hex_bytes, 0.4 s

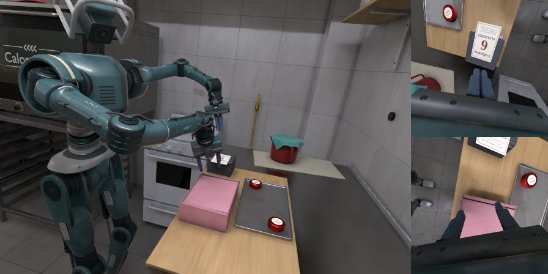R 56 397 867, 23 93 28, 95 -28 17, 63. L 102 308 1113, 26 96 -9, -92 28 27, 3. Base. Camera 529, 3 31 95, 100 -10 0

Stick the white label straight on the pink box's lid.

92B8CA86763397D5487FC800800800800800800F09800800800
